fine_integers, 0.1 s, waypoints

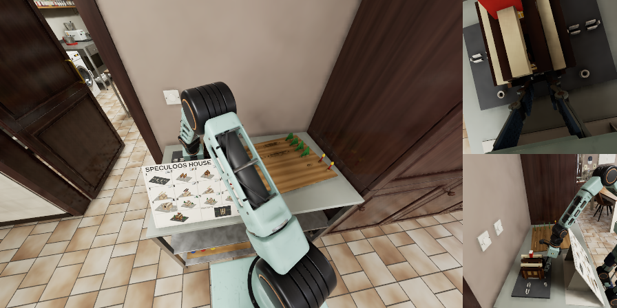R 625 221 74, 34 1 -94, 1 -100 -1, 28. Base. Camera 1 122 743, 71 -11 -70, -16 -99 0
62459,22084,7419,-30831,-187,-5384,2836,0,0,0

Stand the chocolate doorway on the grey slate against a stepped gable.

62608,22069,7336,-30813,-169,-5689,1888,33,25,1
